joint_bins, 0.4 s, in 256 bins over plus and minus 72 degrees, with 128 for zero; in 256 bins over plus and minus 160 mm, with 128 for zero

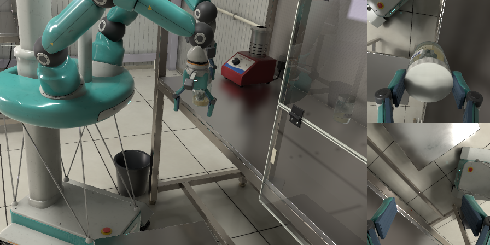R joints -5 40 79 -22 65 97, 569 -201 911, 0 0 -100, -99 -14 0, 90. L joints -26 41 86 -26 66 0, 514 46 933, 2 9 -100, 63 77 8, 63. Torso joints 491. Camera 911 -1287 1414, -29 86 -43, 93 36 9

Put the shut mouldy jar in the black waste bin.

128 128 128 128 128 128 239 125 96 166 131 124 146 119 128
